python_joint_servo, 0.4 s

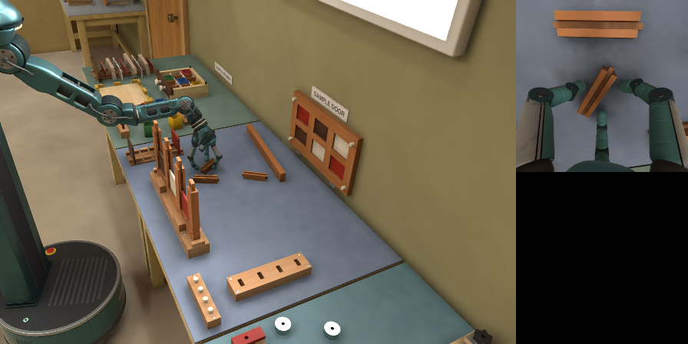R joints -7 44 53 -31 -66 -133, 672 12 20, 5 -4 -100, -81 59 -6, 59, tips 0 -37 152, 33 19 152, -33 19 152. Torso joints 652. Base. Camera 646 -1368 939, 14 81 -57, 99 -14 4
arm.servo_j([-0.117, 0.774, 0.927, -0.535, -1.152, -2.317])
arm.gripper.move(0.059)
arm.move_thumb(0.000, -0.037, 0.152)
arm.move_index(0.033, 0.019, 0.152)
arm.move_middle(-0.033, 0.019, 0.152)
torso.move(0.652)
base.move(0.000, 0.000, 0.000)

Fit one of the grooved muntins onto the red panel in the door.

arm.servo_j([-0.117, 0.773, 0.928, -0.535, -1.153, -2.318])
arm.gripper.move(0.049)
arm.move_thumb(0.000, -0.031, 0.152)
arm.move_index(0.027, 0.016, 0.152)
arm.move_middle(-0.028, 0.016, 0.152)
